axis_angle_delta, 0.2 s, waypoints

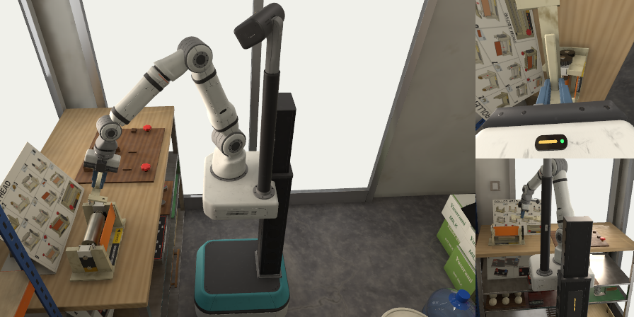R 529 242 213, 32 19 -93, -94 -6 -34, 16. Base. Camera 84 1231 1099, -4 -78 -62, -100 4 1

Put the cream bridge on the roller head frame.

position: 0.4 6.8 0.4; rotation: -0.36 0.93 -0.09 8.5; gripper: 0.0
base: 0.0 0.0 0.0
